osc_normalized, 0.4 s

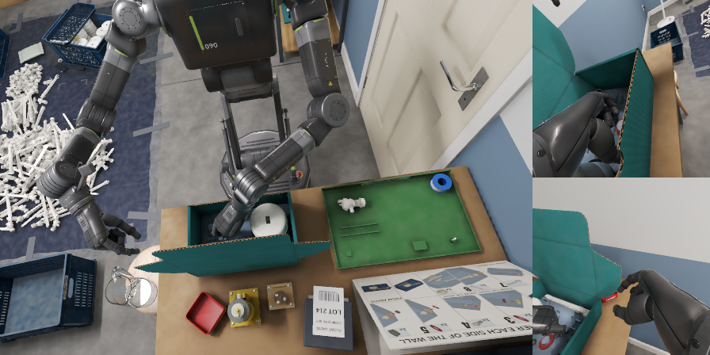R 569 -284 1060, 15 59 -79, 98 3 20, 5, tips 15 38 124, 21 80 126, 5 36 72, -9 33 67, -20 34 62. L 506 -76 865, -3 -2 -100, -58 82 0, 27, tips 17 -18 107, 16 -76 108, 6 -43 74, -10 -40 65, -22 -40 58. Base. Camera 790 110 1776, -43 -6 -90, 10 99 -11

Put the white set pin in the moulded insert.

[0.000, 0.000, 0.000, 0.000, 0.000, 0.000, 0.90, 0.000, 0.000, 0.000, 0.000, 0.000, 0.000, 0.000, 0.000, 0.000, 0.000, 0.000, 0.000, 0.000, 0.000, 0.000, -0.096, 0.002, 0.418, 0.000, 0.000, 0.000, 0.43, 0.000, 0.000, 0.000, 0.000, 0.000, 0.000, 0.000, 0.000, 0.000, 0.000, 0.000, 0.000, 0.003, 0.007, 0.008, 0.000, 0.000, 0.000]
